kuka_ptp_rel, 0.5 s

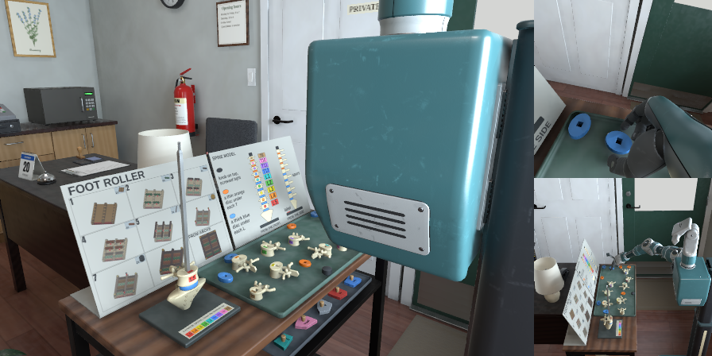R joints 61 59 -106 42 51 -35 133, 535 -689 21, 44 -7 -90, -17 -99 -1, 25, tips 15 19 124, 15 75 125, 6 43 74, -10 41 66, -21 39 60. Torso joints 742. Base. Camera -109 437 522, 62 -74 -27, -77 -64 -1

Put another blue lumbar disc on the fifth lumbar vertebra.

PTP_REL {A1 0.05, A2 0.09, A3 0.01, A4 0.30, A5 -0.25, A6 -0.15, A7 0.26}
GRIP(11.3)
SET_thumb({thumb_x 0.8, thumb_y 10.9, thumb_z -2.0})
SET_index({index_x 2.1, index_y -10.9, index_z -2.1})
SET_middle({middle_x 0.0, middle_y -0.2, middle_z -2.7})
SET_ring({ring_x 0.0, ring_y -0.1, ring_z -3.0})
SET_little({little_x 0.5, little_y 0.3, little_z -2.7})
